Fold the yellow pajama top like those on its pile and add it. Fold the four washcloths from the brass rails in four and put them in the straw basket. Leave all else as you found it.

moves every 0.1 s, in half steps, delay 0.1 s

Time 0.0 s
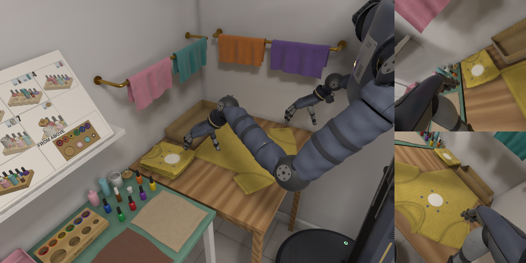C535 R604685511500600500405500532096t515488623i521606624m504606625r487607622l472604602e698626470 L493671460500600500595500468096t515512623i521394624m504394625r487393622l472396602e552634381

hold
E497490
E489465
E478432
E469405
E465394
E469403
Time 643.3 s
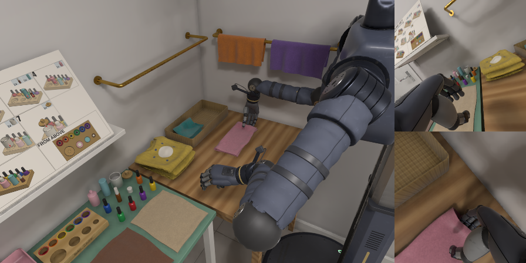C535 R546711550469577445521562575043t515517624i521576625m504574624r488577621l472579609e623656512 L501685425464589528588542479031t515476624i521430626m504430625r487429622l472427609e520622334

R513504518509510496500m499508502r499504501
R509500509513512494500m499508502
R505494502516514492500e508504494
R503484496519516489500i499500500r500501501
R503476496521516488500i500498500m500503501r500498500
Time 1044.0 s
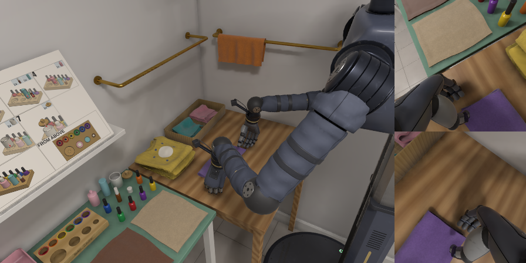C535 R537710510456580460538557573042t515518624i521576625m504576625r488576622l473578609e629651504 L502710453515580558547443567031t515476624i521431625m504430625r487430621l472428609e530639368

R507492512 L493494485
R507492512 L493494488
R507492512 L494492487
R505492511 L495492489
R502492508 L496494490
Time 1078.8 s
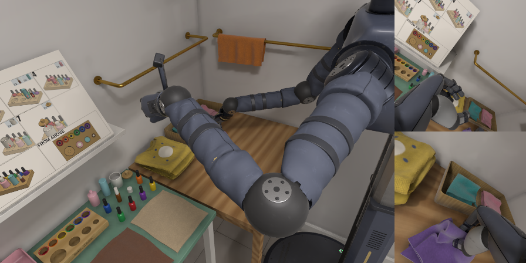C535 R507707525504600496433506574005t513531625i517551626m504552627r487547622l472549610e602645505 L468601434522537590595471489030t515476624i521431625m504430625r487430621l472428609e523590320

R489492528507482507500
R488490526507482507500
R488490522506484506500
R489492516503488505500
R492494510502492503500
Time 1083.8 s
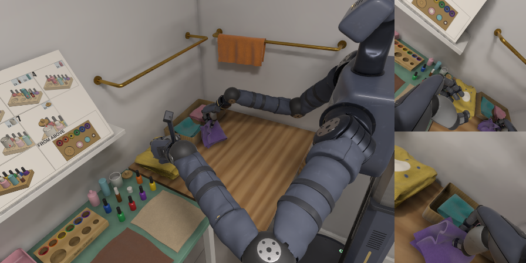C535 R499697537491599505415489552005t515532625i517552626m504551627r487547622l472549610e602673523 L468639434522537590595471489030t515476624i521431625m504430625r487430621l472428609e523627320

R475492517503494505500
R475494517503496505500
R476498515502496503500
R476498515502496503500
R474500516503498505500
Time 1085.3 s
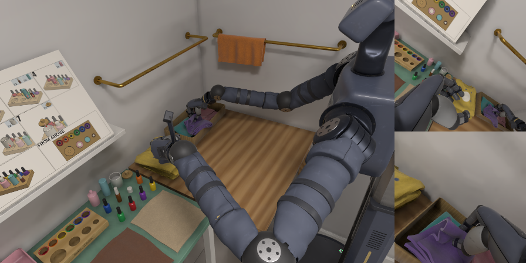C535 R478696550480597510413477544005t515532625i517552626m504552627r487547622l472549610e589664523 L468639434522537590595471489030t515476624i521431625m504430625r487430621l472428609e523627320

R480504513502502503500
R485504509502502503500
R488504507
R493502504501500502500
hold
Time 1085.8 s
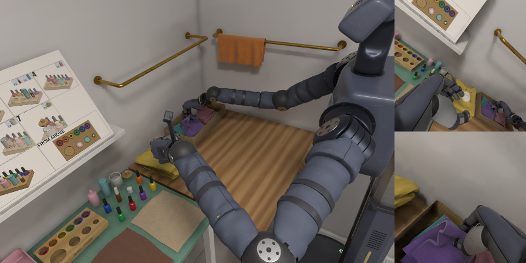C535 R473697553478597512415475545005t515532625i517552626m504552627r487547622l472549610e584662522 L468639434522537590595471489030t515476624i521431625m504430625r487430621l472428609e523627320

R500500500501500502500
hold
hold
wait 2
R498500501
R495502503
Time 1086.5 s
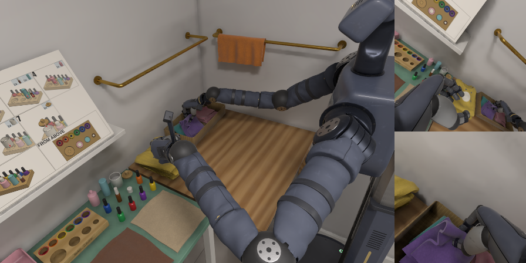C535 R473697553477597512415474545005t515532625i517552626m504552627r487547622l472549610e584662522 L468639434522537590595471489030t515476624i521431625m504430625r487430621l472428609e523627320

R491504505
R487504506500502500500
R488508507
R486508508
R488510507500502500500
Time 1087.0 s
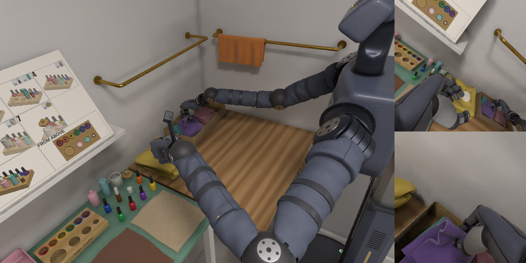C535 R470699555477597513415474546005t515532625i517552626m504552627r487547622l472549610e581659521 L468639434522537590595471489030t515476624i521431625m504430625r487430621l472428609e523627320

R490510506
R491512508500502500500
R491514508500502500500
R491514505499502498500
R493512504
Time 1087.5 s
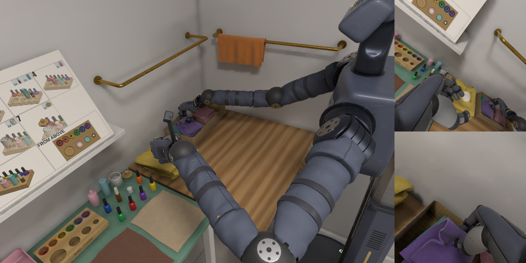C535 R467702556478597512416475547005t515532625i517552626m504552627r487547622l472549610e576656519 L468639434522537590595471489030t515476624i521431625m504430625r487430621l472428609e523627320

R495510503
R497508502500502500500
hold
hold
hold
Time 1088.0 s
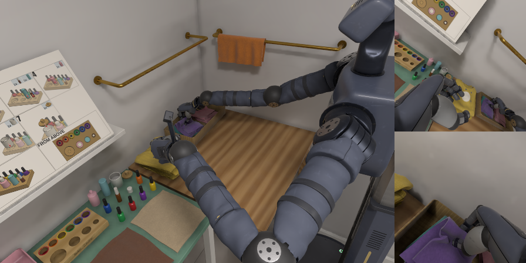C535 R466704557479597512416476549005t515532625i517552626m504552627r487547622l472549610e573653517 L468639434522537590595471489030t515476624i521431625m504430625r487430621l472428609e523627320

Rt503525491i503485494m500492496r500502500l500502500
R501502502501500502500t501512496i504497499m500502498r499511501l499507500
R500502500502500503500t500498499i503511500m500514499r500515500l499517501
R498500501503500505500t499492499i500515500m501513499r500515500l500516500
R498498501503500505500t498490500i500518499m501514499r501509499l501511499
R498500501504500507500t499492500i500509498m500507499r501508499l501507499
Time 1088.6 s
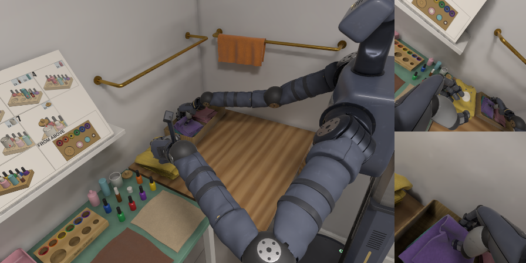C535 R466704557477596513417473548018t516530624i521562626m504563626r487562622l471564610e574654517 L468639434522537590595471489030t515476624i521431625m504430625r487430621l472428609e523627320

R498500501504500507500t500497500i500501499m500503500l501505500
R500500500503500505500
R498500501503500505500
R498500501504500507500
R498500501504500507500t500501500
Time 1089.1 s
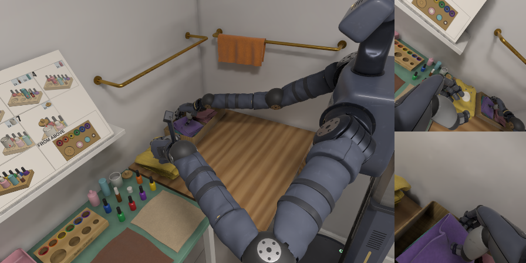C535 R465704558471594517418467547031t515523624i521570625m504570626r488570621l473572610e576657517 L468639434522537590595471489030t515476624i521431625m504430625r487430621l472428609e523627320

R499500503503500505500
hold
R500500500501500502500
hold
hold
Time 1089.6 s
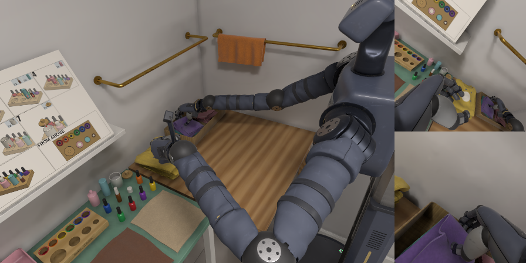C535 R465704558468593519419463546031t515524624i521570625m504570626r488570621l473572610e577658517 L468639434522537590595471489030t515476624i521431625m504430625r487430621l472428609e523627320

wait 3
Rt500501501
hold
hold
Rt500501500
hold
R500500500501500502500
R498500501500500504500t500500499
R498500504501500506500
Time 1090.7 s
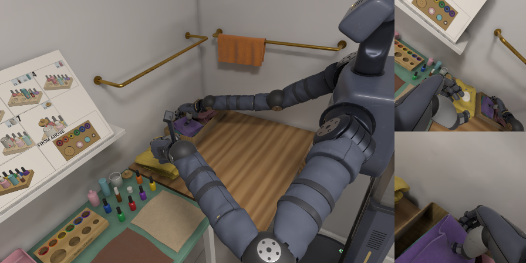C535 R465704558468593519420463546030t515525625i521570625m504570626r488570621l473572610e577658517 L468639434522537590595471489030t515476624i521431625m504430625r487430621l472428609e523627320

R498498504505500509500
R495496503506500510500
R495494503507500512500
R495490503507500512500
R493486504505500509500
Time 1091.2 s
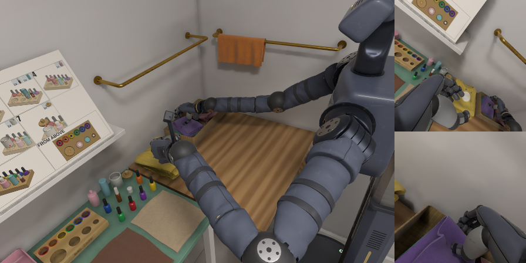C535 R464703559461589523423454544030t515524624i521570625m504570626r488570621l473572610e578660516 L468639434522537590595471489030t515476624i521431625m504430625r487430621l472428609e523627320

R493480504503500505500
R495478503502500503500
R498476501
R502476499500502500500
R505476497499502498500
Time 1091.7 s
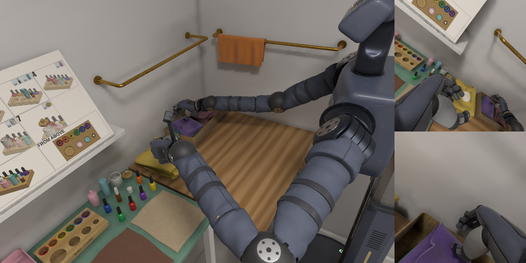C535 R462697560456586525425449543030t515524624i521570625m504570626r488570621l473572610e578661516 L468639434522537590595471489030t515476624i521431625m504430625r487430621l472428609e523627320

R507476496498504497500
R509478495497504495500
R509480495
R509480495498502497500
R510480494497504495500
